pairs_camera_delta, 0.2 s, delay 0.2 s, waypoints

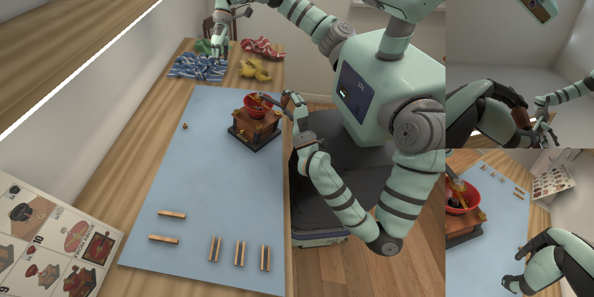R -2 -313 771, 14 61 78, -51 72 -47, 17, tips 13 19 104, 13 60 105, 5 37 62. L 187 -141 642, -39 -64 66, 7 70 71, 35, tips 13 -13 104, 20 -58 105, 5 -63 106. Camera 594, 0 -66 -76

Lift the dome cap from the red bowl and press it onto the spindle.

R: position x=+30 y=+55 z=-74 rotation rx=-3.4 ry=-11.1 rz=-23.0 grip=-1 thumb thumb_x=+0 thumb_y=+1 thumb_z=+0 index index_x=+0 index_y=-1 index_z=-1 middle middle_x=+0 middle_y=+0 middle_z=+0 | L: position x=+0 y=+0 z=+0 rotation rx=-0.2 ry=-0.4 rz=+0.4 grip=-14 thumb thumb_x=+0 thumb_y=-12 thumb_z=-2 index index_x=-2 index_y=+4 index_z=-1 middle middle_x=+0 middle_y=+7 middle_z=-1
